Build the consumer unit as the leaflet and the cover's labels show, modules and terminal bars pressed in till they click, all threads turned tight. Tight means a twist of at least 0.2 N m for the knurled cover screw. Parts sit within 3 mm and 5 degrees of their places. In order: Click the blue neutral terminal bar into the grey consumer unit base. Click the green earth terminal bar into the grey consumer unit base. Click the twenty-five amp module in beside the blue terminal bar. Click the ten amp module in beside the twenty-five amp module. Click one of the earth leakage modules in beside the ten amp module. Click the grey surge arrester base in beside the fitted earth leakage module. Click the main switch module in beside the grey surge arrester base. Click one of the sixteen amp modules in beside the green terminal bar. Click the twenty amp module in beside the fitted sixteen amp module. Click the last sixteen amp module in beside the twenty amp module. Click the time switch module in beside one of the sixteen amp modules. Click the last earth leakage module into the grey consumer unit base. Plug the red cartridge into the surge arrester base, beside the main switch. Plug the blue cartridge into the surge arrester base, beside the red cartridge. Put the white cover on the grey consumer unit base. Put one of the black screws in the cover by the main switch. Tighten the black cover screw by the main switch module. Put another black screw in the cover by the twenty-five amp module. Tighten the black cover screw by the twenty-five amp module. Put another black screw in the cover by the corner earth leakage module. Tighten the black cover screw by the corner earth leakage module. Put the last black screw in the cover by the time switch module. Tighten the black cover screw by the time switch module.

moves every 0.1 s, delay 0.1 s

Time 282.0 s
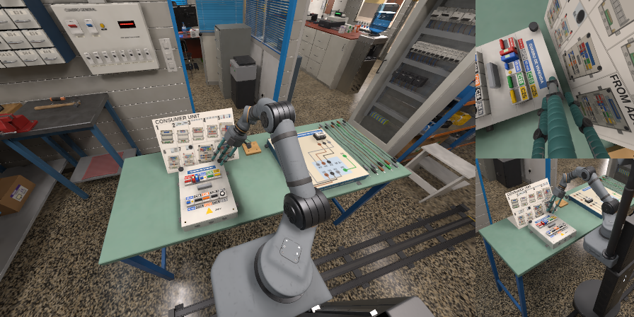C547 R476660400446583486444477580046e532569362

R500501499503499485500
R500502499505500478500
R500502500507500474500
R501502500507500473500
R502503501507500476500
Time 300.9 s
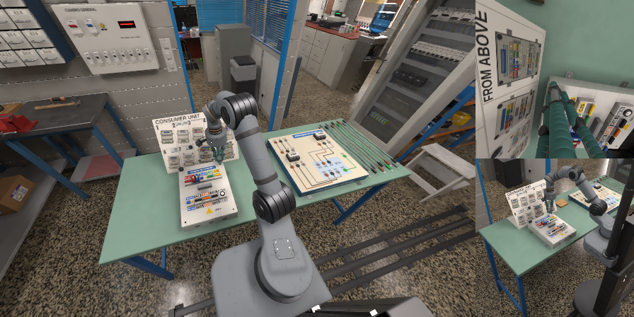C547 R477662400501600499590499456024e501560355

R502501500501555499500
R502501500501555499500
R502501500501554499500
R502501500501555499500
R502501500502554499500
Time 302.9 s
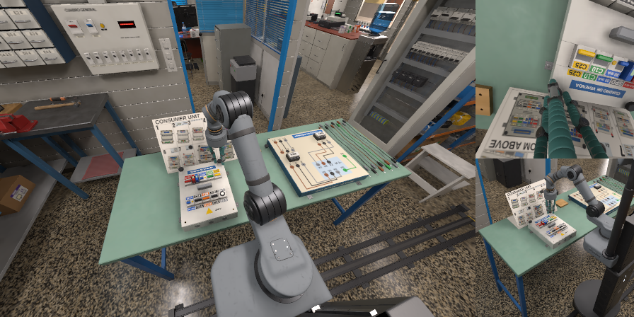C547 R477662400502600500490500401035e499559354

R500500500499443500500
R499500500499444500500e507504502
R500500500499444500500
R501500500499444500500
R500500500498443500500
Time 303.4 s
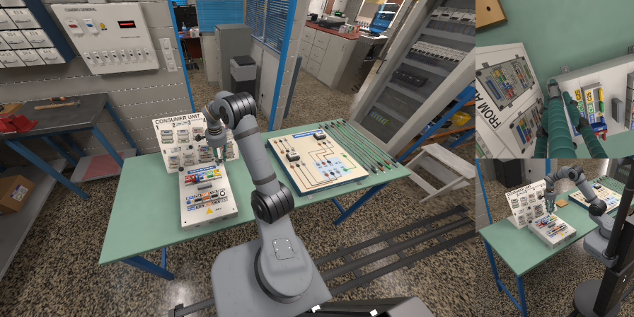C547 R477662400503600500574498433035e501559355

R499500500498443500500
R500500500499443500500
R500500501499444501500
R501500500499443500500
R500500500499443500500
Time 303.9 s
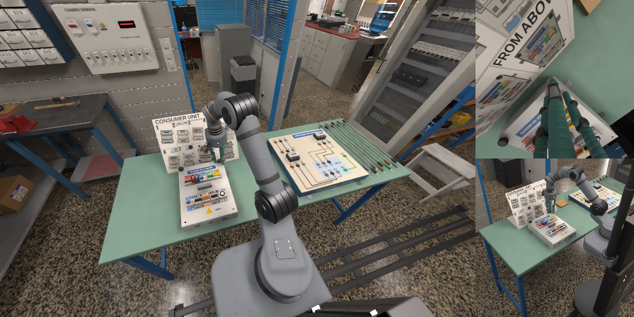C547 R477662400502600500591498541035e502560355

R500500500499443500500
R500500500499444500500
R500500500499443500500
R500500500499443500500
R500500500499443500500
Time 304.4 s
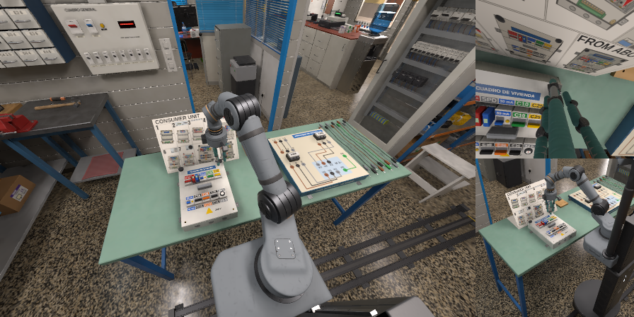C547 R478662400502600500520499598035e504561355

R500500500499443499500
R500500500499444499500
R500500500499444500500
R500500500499443500500
R500500500499443500500
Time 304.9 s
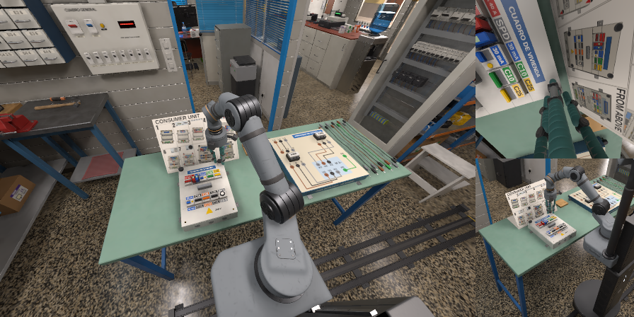C547 R478662400502600500419501558035e505562355

R500500500499447500500
R500500500500467500500
R500500500500488500500
hold
R500500500500500500476
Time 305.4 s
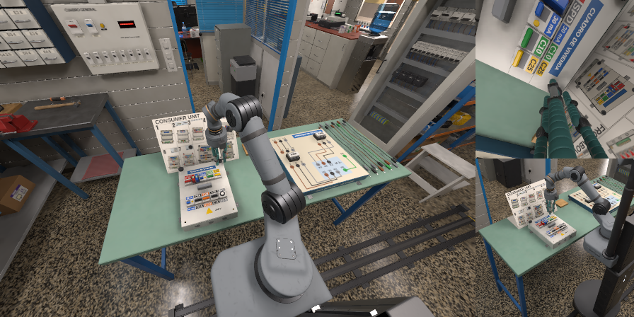C547 R477662400502600500400502500035e505562356

R500500500500501500500
hold
hold
hold
hold
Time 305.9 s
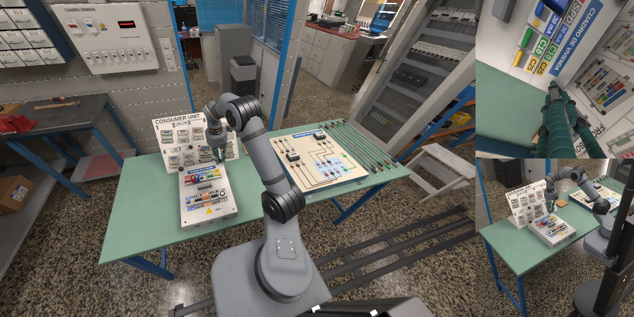C547 R477662400502600500400502501026e505562355

hold
hold
hold
hold
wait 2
R501500500500522500500
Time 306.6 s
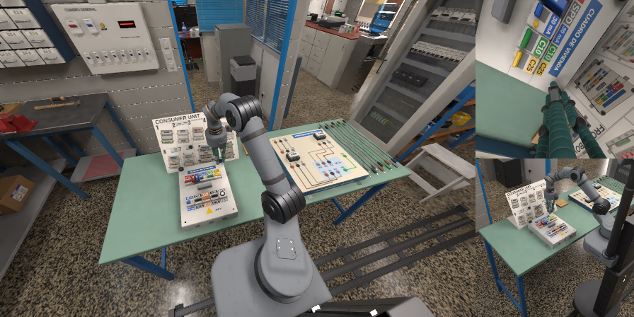C547 R477662400502600500400502501024e505562355

R501500500501543500500
R501500500501552500500
R502500500501553500500
R502500500501554500500
R502500500501554499500
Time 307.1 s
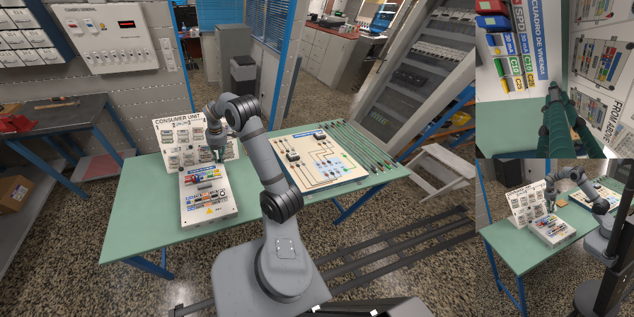C547 R477662400501600500424501565024e504561355

R502500500501553499500e500501500
R502500500501553499500
R502500500501554499500
R502500500501554499500
R502500500501554499500
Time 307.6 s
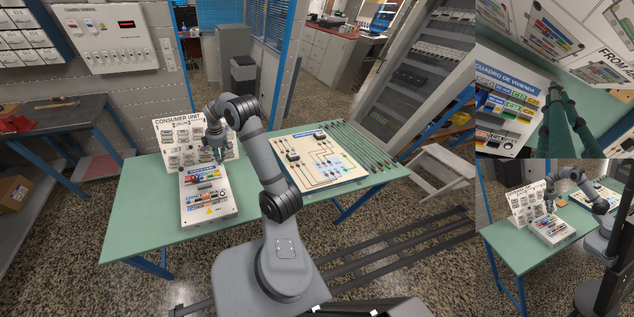C547 R477662400501600500521500598024e504561355

R502500500501553499500
R502499500501553499500
R502499500501554499500
R502499500501554499500
R502499500502554499500
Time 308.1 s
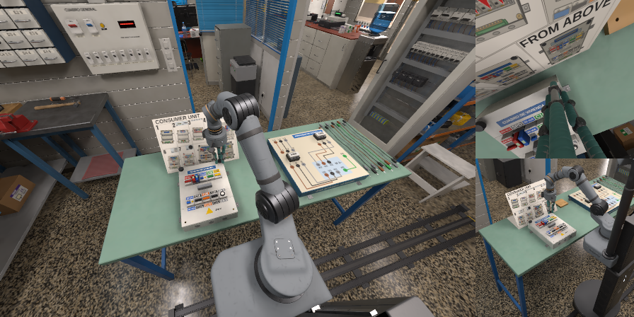C547 R477662400501600499593499538024e502560355

R502499500502554499500
R502499500502554499500
R502499500501554499500
R502499500501554499500
R502499500502554499500
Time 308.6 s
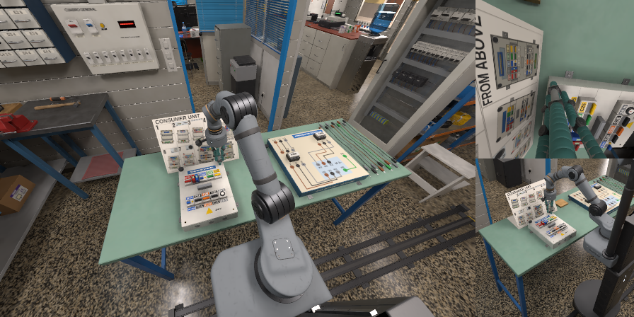C547 R477662400501600499588498452024e501560355

R502499500502553499500
R502499500501554499500
R502499500501554499500
R502499500501554499500
R502499500501554499500
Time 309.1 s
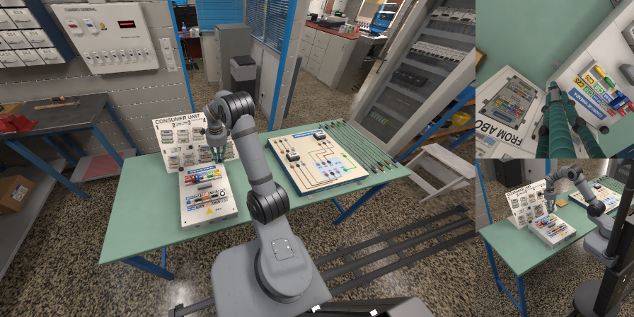C547 R477662400501600499499499400024e499559355

R502499500502553498500e499499498
R502499500502553498500
R502499500501554499500
R502499500501550499511
R502499500501531499500
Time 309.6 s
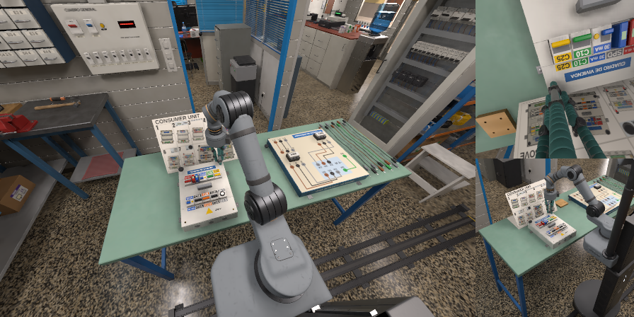C547 R477662400501600499422500437024e498558354

R502499500501512499500
R500500500500502500500
R499500500500496500500
R500500500500477500500
R500500500499456500500
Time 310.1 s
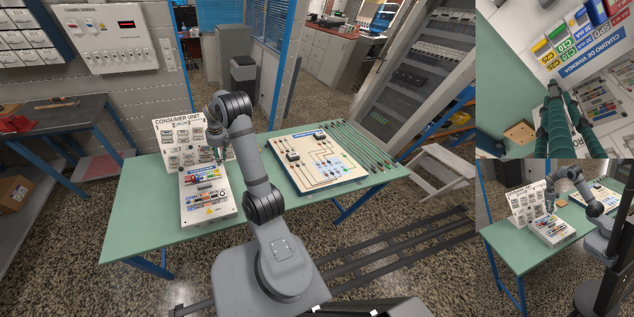C547 R477662400502600500410501456035e498558354

R500500500499447500500
R500501500499445500500
R500500500499445500500
R500500500499444500500
R500500500499445500500
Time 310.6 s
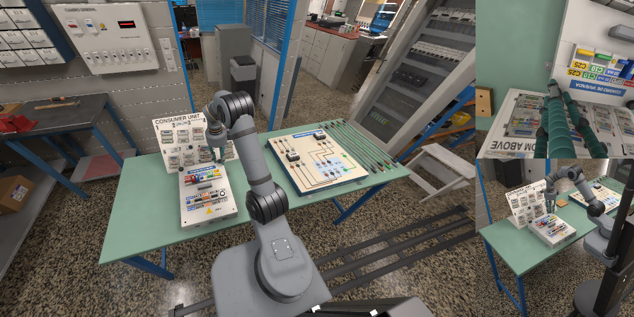C547 R477662400502600500487500401035e499559355

R500500500499445500500
R500499500499445500500
R500500500499445500500
R500500500499445500500
R500500500499444500500
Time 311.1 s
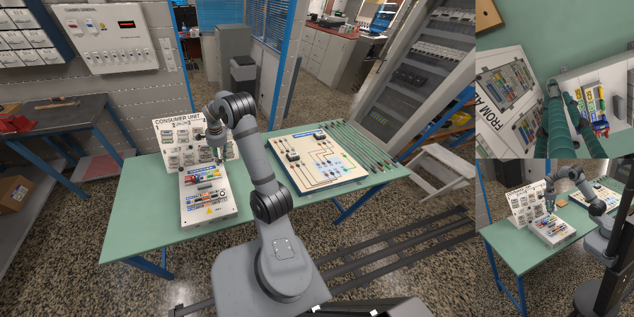C547 R478662400502600500577498437035e501559355

R500500500499444500500
R500500500499445500500
R500500500499446500500
R500500500499449500500
R500500500499468500500
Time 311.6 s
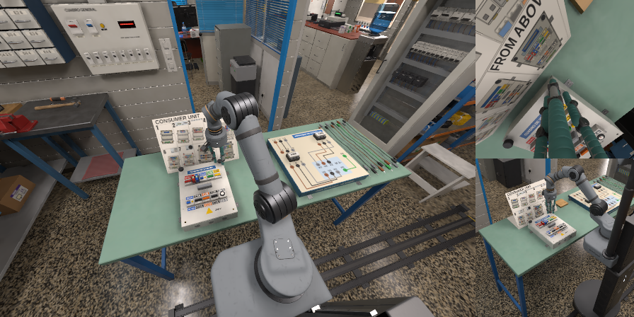C547 R477662400502600500594498533035e502560355

R500500500499488500500
hold
R499500500500500500476
R500500500
hold
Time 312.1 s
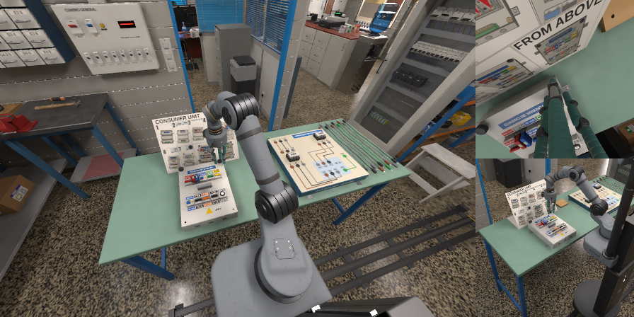C547 R477662400502600500586498551034e502560355

hold
hold
hold
hold
hold
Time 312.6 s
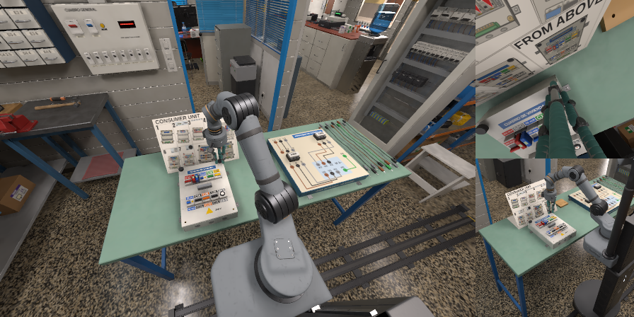C547 R477662400502600500586498551025e502560355

hold
hold
R501500501501519500500
R501500501501537500500
R501500501501545500500
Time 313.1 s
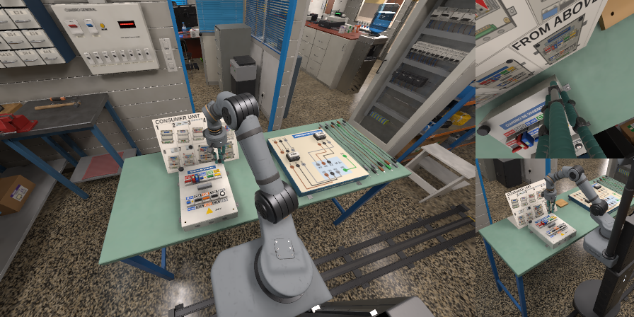C547 R477662400502600500594499534025e502560355

R501500501501545500500
R501500501501546500500
R502500501501545499500
R502499501501541499500
R502499501501538499500
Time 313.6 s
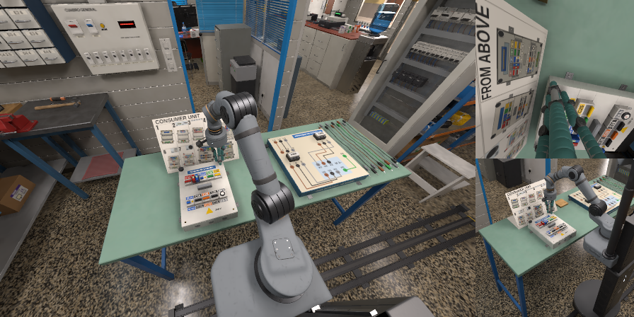C547 R477662400501600499592498462025e501559355

R502499501501535499500e501500500
R502499501501534499500
R502499501501535499500
R502499501501535499500
R502499500501535499500
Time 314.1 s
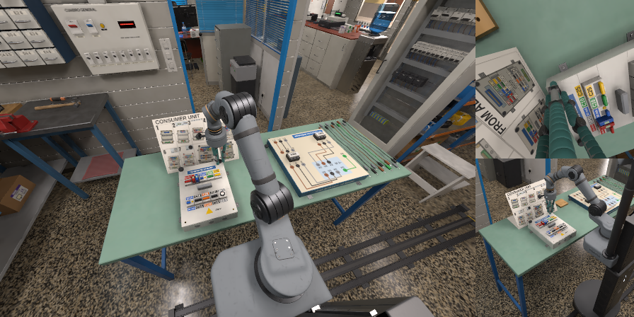C547 R477663400501600499550499413024e500560355

R502499500501534500500
R501500500500493500500
hold
hold
hold
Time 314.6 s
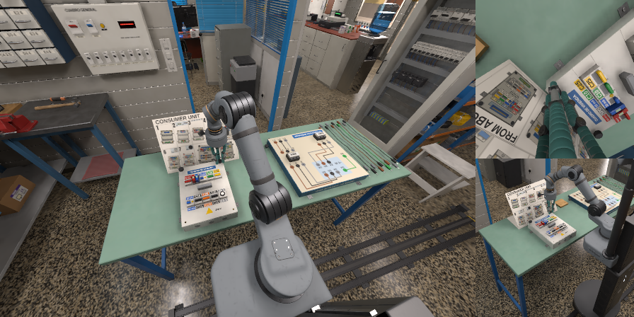C547 R477663400501600499532499405024e500559355

hold
R501500500500507500500
R500500500500513500500
R500500500500511500500
hold
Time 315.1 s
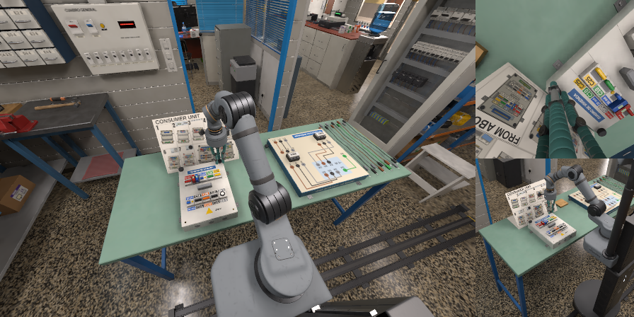C547 R477663400501600499522499402024e500559355

hold
R500500500500502500518
hold
hold
R500500500
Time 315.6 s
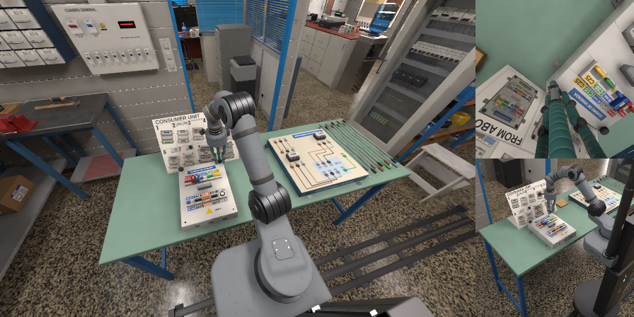C547 R477663400501600499519499402036e500559355

hold
hold
R500499500
R500496500
R500493500
R500487500
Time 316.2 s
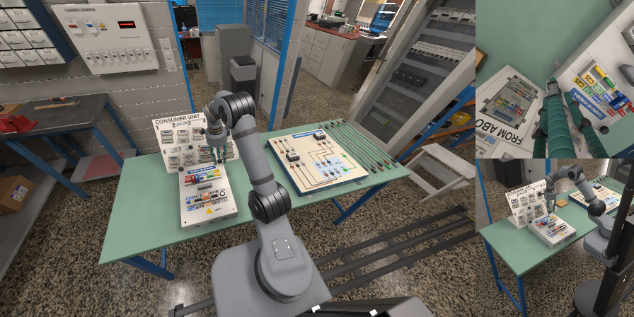C547 R477661400501600499519499402042e500559354

R500483499
R499482500
R499483500
R500487500
R500492500
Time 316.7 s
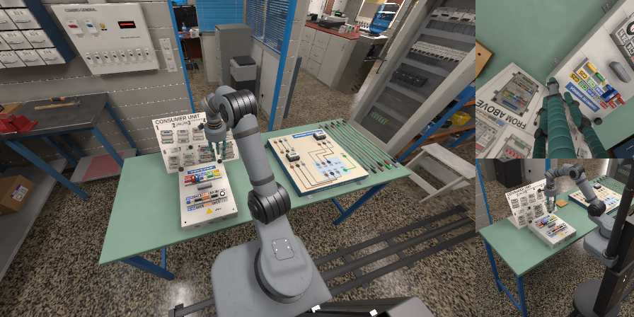C547 R477653400501600500519499402042e501556352

R500496500
hold
hold
hold
B500493500
B499482500
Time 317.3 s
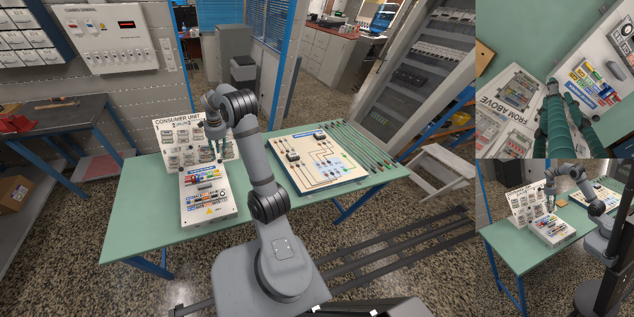C547 R477651400501600499519499402042e501556352

B499469500
B499458500
B498448500
B498441500
B499437500
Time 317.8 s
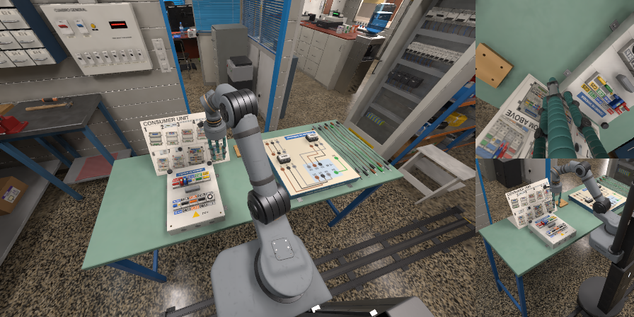C547 R477651400501600499519499402042e505556353

B499435499
B498437499
B498441500
B499447500
B499457500
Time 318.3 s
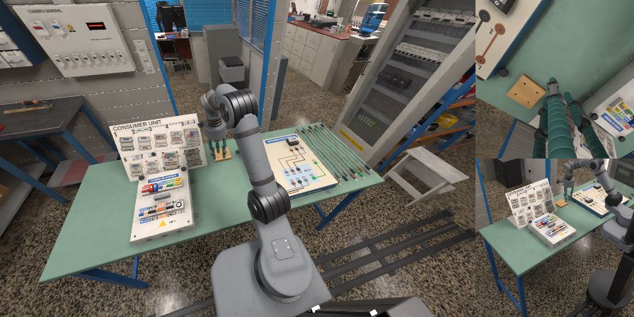C547 R477651400501600499519499402042e503556353

B499467500
B499479500
hold
hold
hold
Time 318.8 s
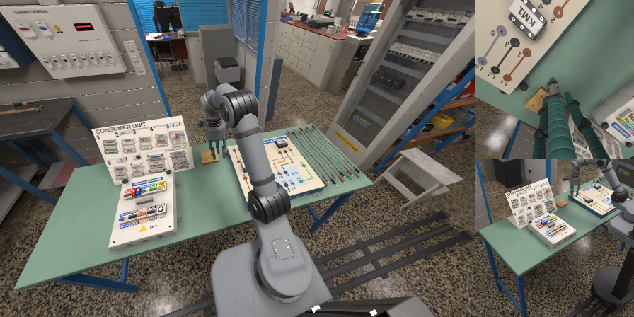C547 R476651400501600499519499402042e500556352

hold
hold
hold
hold
hold
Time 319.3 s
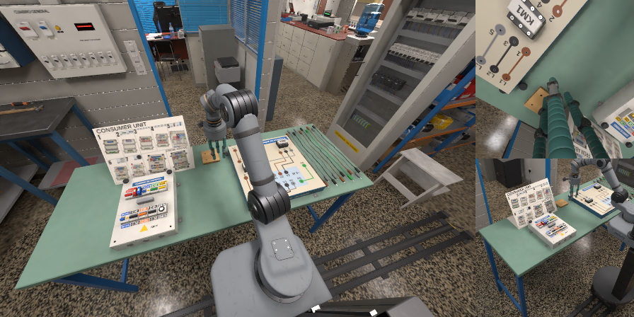C547 R477651400501600499519499402042e501556352

R501501502500496500493
R502502505500492500500
R502504508500485500500
R502505511500479500500
R504507515500472500500
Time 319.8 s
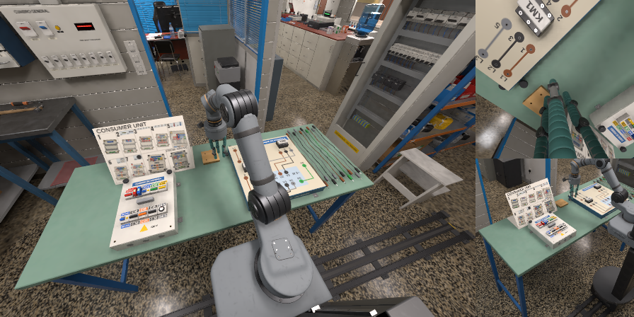C547 R477652402501600499535499406035e501558354

R505508518500466501500
R505510520500461501500
R505510522500459500500
R505510522500459500500
R505510521500459501500
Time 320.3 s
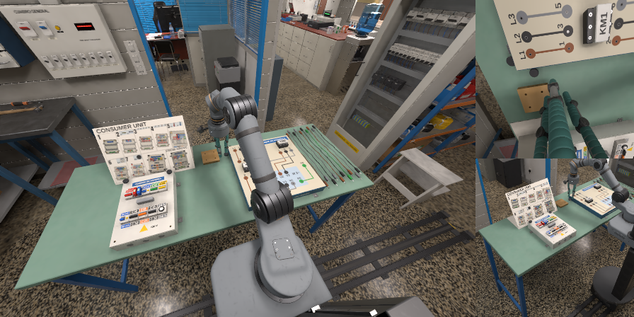C547 R480657412501600499586499448035e502566363

R506509521501460501500
R505508520501463501500
R503507516501469500500
R503506513501475500500
R502504509501482500500
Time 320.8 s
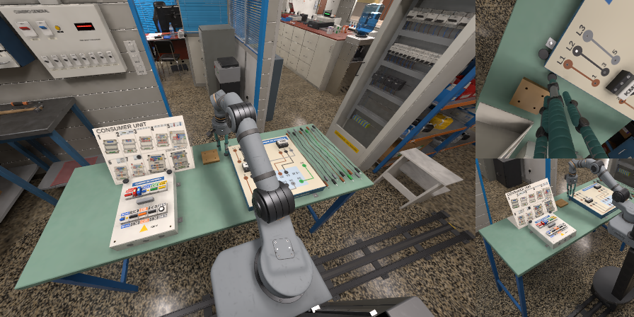C547 R483661422500600500600500507035e503574368

R502502506500489500500
R500501503500495500500
hold
hold
hold
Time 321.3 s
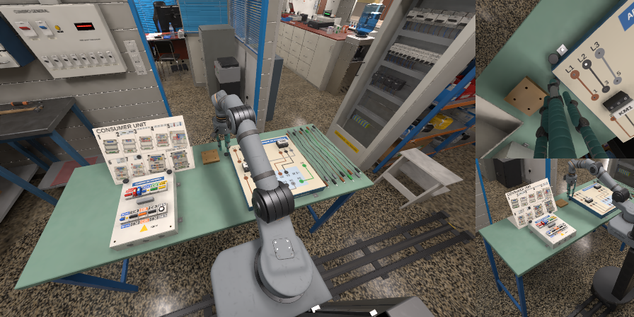C547 R483663424500600500597500526035e503577370

R501502501
R501504501
R502508501
R502511500
R501515500
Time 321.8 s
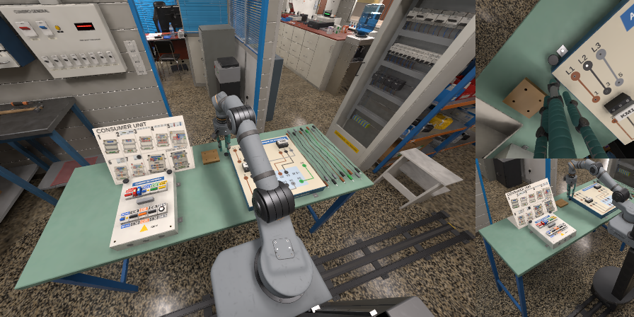C547 R484666425500600500597500526035e504578371

R500517500
R500520500
R500526501
R499530502
R498532502499499502496
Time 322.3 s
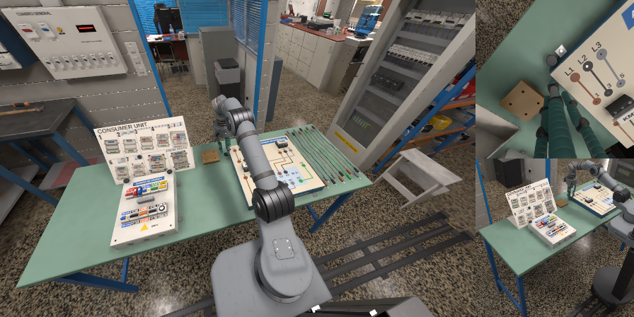C547 R484667427502600501597498525035e502580374

R498505505499500500500
hold
hold
R499504498500499503504
hold
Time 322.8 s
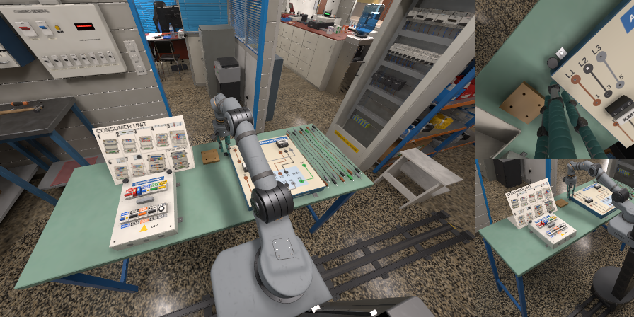C547 R484667426503600501597497525031e502580372

R498503500
hold
R499502500
R499501500
R499500500
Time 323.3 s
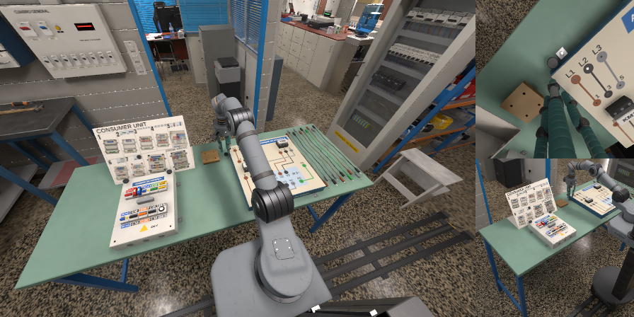C547 R484667426502600500597498525035e502580372

R499499500
R499498499500500501506
R498496499500500502500
R498495499499500504500
R497495499498500508500
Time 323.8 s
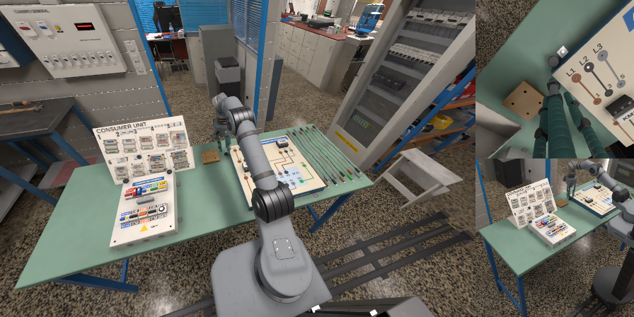C547 R483665425499600500597501526042e504579371

R498497498497500510500
R499499498498500508500
R499500499498500506500
R498500499
hold
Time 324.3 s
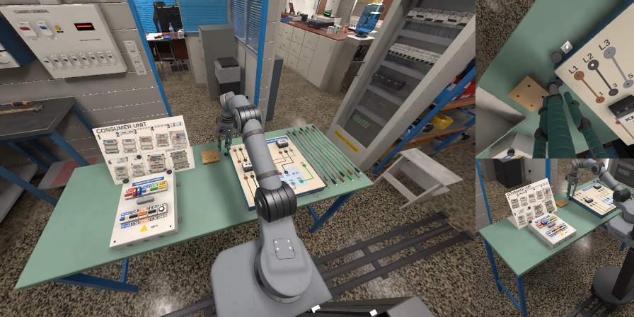C547 R483665425487599496596514525042e509578372

hold
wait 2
R500502500500499500500
R501503499
R501504499
R500505499
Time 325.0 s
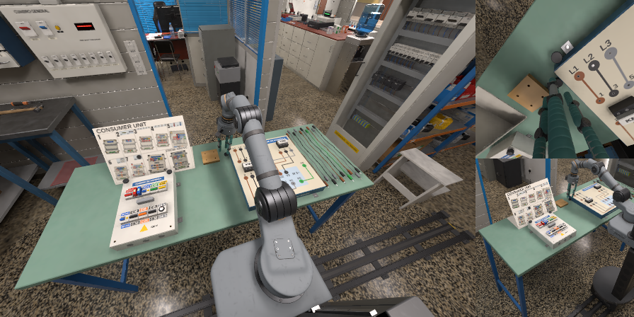C547 R483665424487599496596514526042e509578372

R499506500
R499505500
R499505500501500500500
R499505500
R500505500
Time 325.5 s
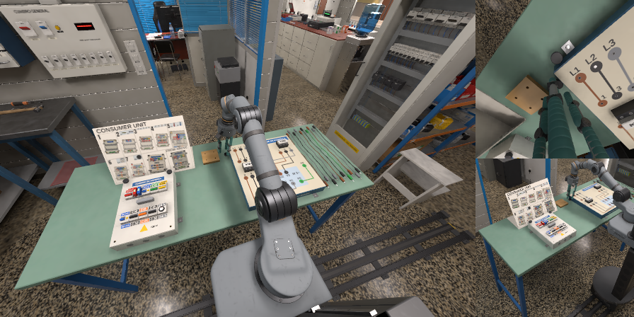C547 R482668424487599497596514526042e509579372

R499505500
R499506500
R499506500
R499505499
R500505499
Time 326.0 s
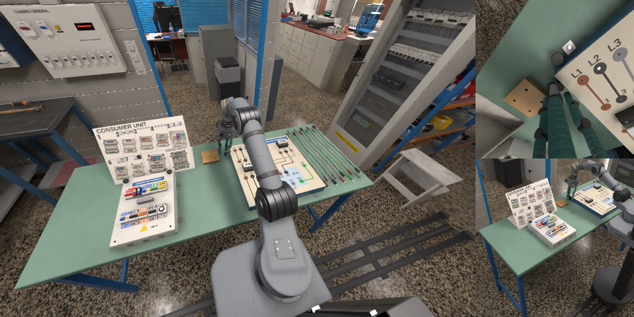C547 R482671424486599497596514526042e509580373

R500505500
R500505500
R499505500
R499504500
hold
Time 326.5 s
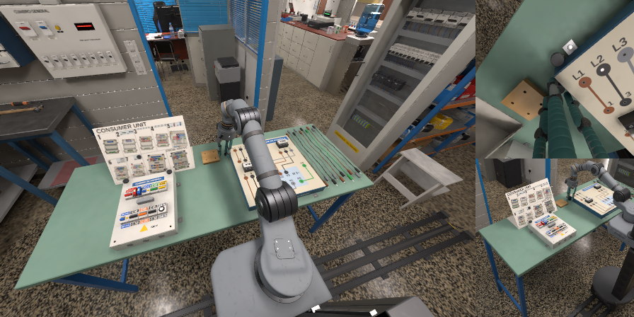C547 R482674424487599497596514526042e508581373

hold
hold
R500500500500500500476
hold
hold
hold
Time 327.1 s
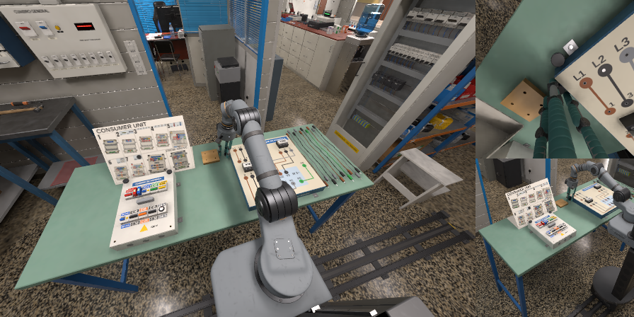C547 R482674424486599497596514526032e508581373

hold
hold
hold
hold
hold
